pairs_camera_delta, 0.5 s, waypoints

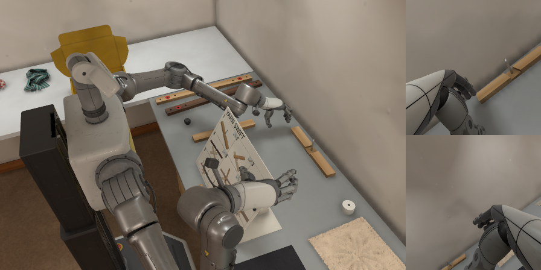R 158 91 866, 28 -30 91, 96 16 -25, 104, tips 9 -10 133, 25 112 135, 7 113 135, -11 113 131. L 336 -57 1559, 26 69 68, -94 35 2, 64, tips 12 -11 134, 25 -91 135, 7 -91 135, -12 -92 131. Base. Camera 1125, -6 -72 -69

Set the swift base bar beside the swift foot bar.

R: position x=+0 y=+0 z=+0 rotation rx=+0.0 ry=+0.0 rz=-0.1 | L: position x=+100 y=+44 z=-46 rotation rx=-5.8 ry=-7.0 rz=+2.6 grip=+1 thumb thumb_x=+0 thumb_y=+0 thumb_z=+0 index index_x=+0 index_y=+0 index_z=+0 middle middle_x=+0 middle_y=+0 middle_z=+0 ring ring_x=+0 ring_y=+0 ring_z=+0 | base forward=+0 left=+0 turn_left=+0.0
